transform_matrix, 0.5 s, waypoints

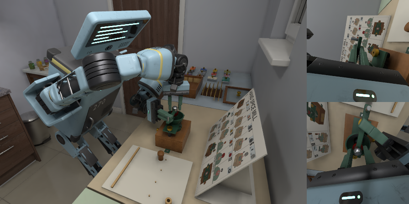R 508 4 183, 0 0 -100, -90 -44 0, 33. L 507 -63 164, 93 -36 0, 0 0 -100, 8. Base. Camera 704 -645 577, -37 80 -48, 91 41 -3
right matrix: 0.437 -0.900 0.005 0.508 -0.900 -0.437 0.001 0.004 0.001 -0.005 -1.000 0.183; gripper: 0.033
left matrix: -0.364 0.002 0.932 0.507 -0.932 0.003 -0.364 -0.063 -0.004 -1.000 0.001 0.164; gripper: 0.008
base: 0.000 0.000 0.000

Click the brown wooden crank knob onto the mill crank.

right matrix: 0.643 -0.766 0.005 0.510 -0.766 -0.643 0.003 -0.012 0.000 -0.006 -1.000 0.218; gripper: 0.045
left matrix: -0.364 0.003 0.931 0.507 -0.931 0.006 -0.364 -0.062 -0.007 -1.000 0.000 0.164; gripper: 0.000
